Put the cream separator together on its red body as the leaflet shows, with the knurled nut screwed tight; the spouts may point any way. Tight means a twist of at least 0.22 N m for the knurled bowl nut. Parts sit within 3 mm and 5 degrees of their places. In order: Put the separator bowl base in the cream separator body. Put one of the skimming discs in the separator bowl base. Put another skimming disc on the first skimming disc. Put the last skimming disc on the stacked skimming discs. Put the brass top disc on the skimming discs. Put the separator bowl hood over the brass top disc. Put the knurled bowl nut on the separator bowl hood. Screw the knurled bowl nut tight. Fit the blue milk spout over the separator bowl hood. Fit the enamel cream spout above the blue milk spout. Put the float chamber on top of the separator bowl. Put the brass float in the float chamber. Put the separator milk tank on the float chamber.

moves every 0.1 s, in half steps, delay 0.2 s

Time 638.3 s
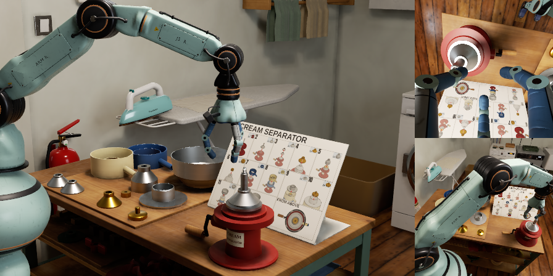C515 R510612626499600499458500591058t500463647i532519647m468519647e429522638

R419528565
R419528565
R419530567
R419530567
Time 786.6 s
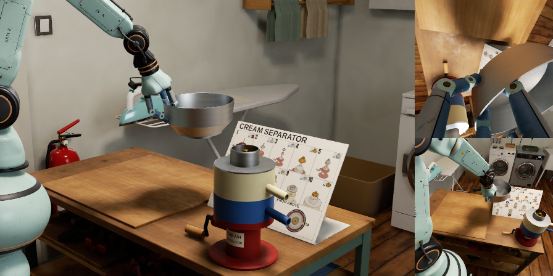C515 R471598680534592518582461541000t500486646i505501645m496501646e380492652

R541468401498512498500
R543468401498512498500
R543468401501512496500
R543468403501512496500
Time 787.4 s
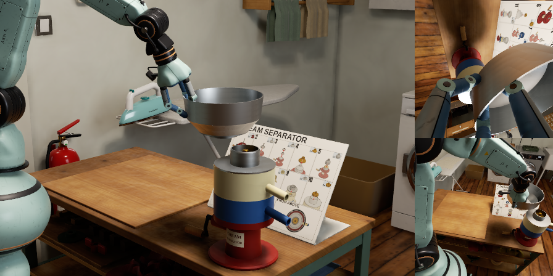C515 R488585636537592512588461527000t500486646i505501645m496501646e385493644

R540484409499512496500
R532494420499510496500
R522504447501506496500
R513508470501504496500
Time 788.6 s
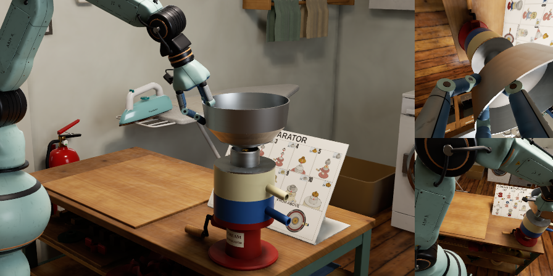C515 R499583609538592507590461517000t500486646i505501645m496501646e398498634

R498498500503500496500
hold
hold
hold
R500502502498500500500
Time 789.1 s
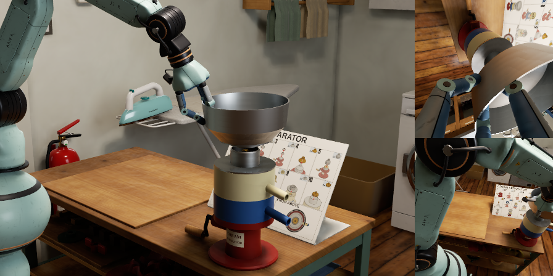C515 R499583609539592508590461517000t500486646i505501645m496501646e398498634

R499508504497500504500
R499512504
R498516500
R498518500
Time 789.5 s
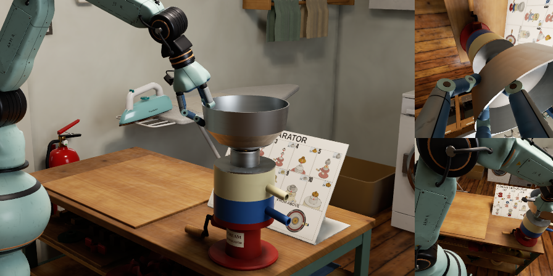C515 R499584610536593507591463518000t500486646i505501645m496501646e399498634

R498516500
R500508500
hold
hold
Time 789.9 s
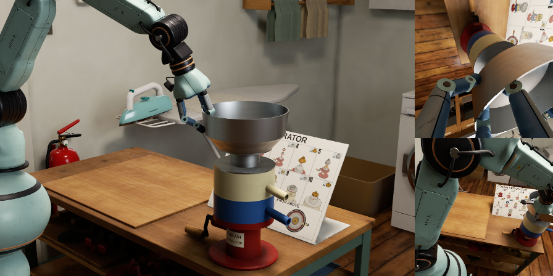C515 R499589610536593507591463517000t500487646i505501645m496501646e400499634

R498500500500500500500i477489482m525488480
Rt500514492i485494489m516493488
Rt500499498i503504498m497504497
Rt500488500i515511501m484511500
Rt500487501i518511502m481512501
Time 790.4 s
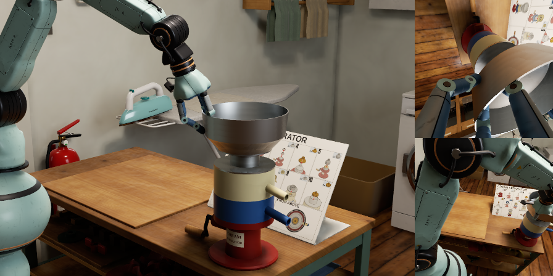C515 R499589610535593507592464518000t500487646i506501645m496501646e401499634

Rt500488501i518511502m483510502
Rt500496500i509505501m492504501
Ri502501500m498501501
Rt500501500
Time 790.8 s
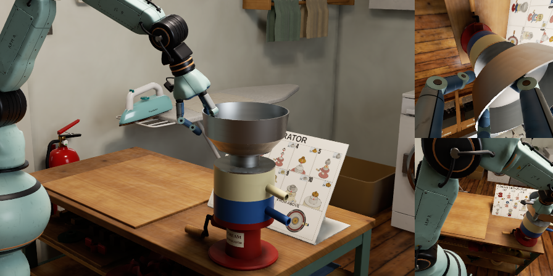C515 R499589610536593507591463517033t500474647i521512646m479512646e400499634

Ri498499500
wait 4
R500496500
R500482500
R500464500
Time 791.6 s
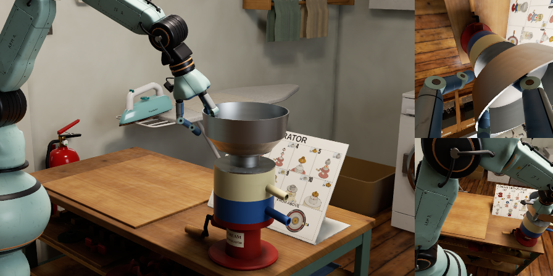C515 R499589610536593507591463517036t500474646i522513646m477513647e400499634

R496444499
R490430499
R480426497
R467430493
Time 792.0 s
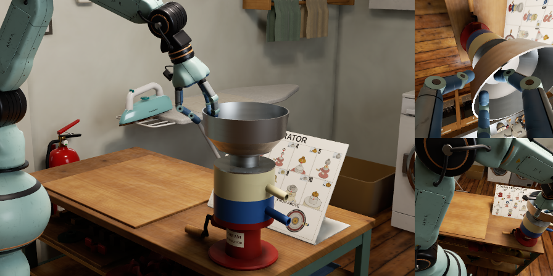C515 R498579610536593507591463517036t500474646i522513646m477513647e398498634

R445446488
R423462484
R412472483
R412476483
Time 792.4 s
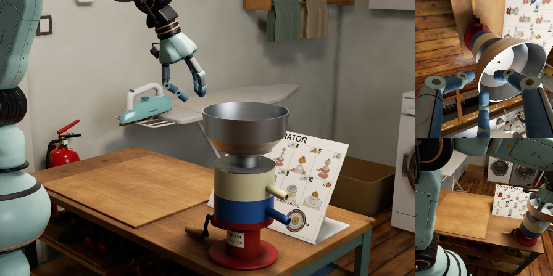C515 R488566608536593507591463517036t500474646i522513646m477513647e389494636

R421480484
R433484486
R453490491
R470494496
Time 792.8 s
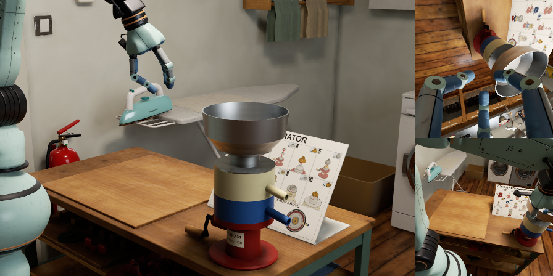C515 R470561605537593507591462517036t500474646i522513646m477513647e374490641

R486496498
hold
hold
hold
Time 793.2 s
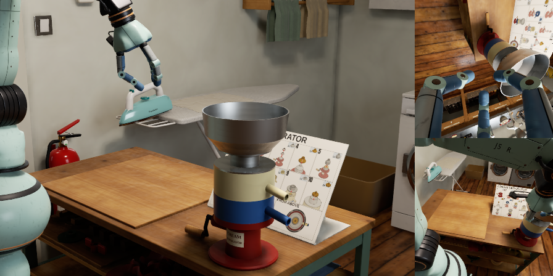C515 R464559604536593507591463517036t500474646i522513646m477513647e368489644

hold
hold
hold
hold
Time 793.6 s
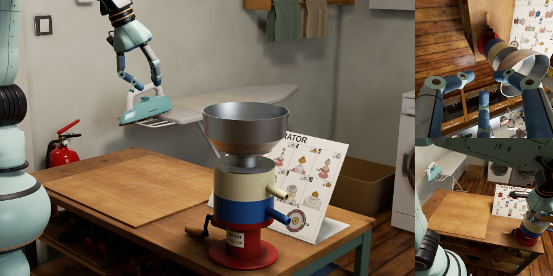C515 R464559604536593507591463517036t500474646i522513646m477513647e368489644

hold
hold
hold
hold
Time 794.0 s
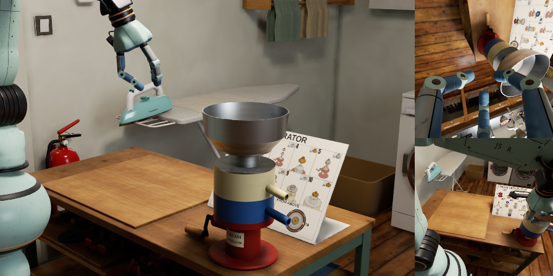C515 R464559604536593507591463517036t500474646i522513646m477513647e368489644

done
